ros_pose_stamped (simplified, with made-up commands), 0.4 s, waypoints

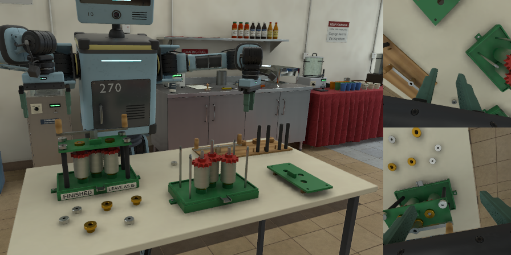R 442 -303 327, 0 1 -100, -1 -100 -1, 110. L 447 439 287, 0 0 -100, 53 -85 0, 34. Base. Camera 1473 -272 540, -88 39 -27, 40 91 1
right_pose: {position: {x: 0.4419, y: -0.3028, z: 0.3270}, orientation: {x: -1.000, y: 0.005, z: 0.001, w: 0.003}}
right_gripper: {position: 0.1100}
left_pose: {position: {x: 0.4468, y: 0.4392, z: 0.2869}, orientation: {x: -0.961, y: -0.276, z: -0.002, w: 0.000}}
left_gripper: {position: 0.0337}
base: {forward: 0.0000, left: 0.0000, turn_left: 0.000}

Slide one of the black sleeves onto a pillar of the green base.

right_pose: {position: {x: 0.4420, y: -0.3029, z: 0.3269}, orientation: {x: -1.000, y: 0.005, z: 0.001, w: 0.003}}
left_pose: {position: {x: 0.3802, y: 0.5703, z: 0.2577}, orientation: {x: -0.942, y: -0.336, z: -0.001, w: 0.001}}
base: {forward: -0.0001, left: 0.0001, turn_left: 0.000}
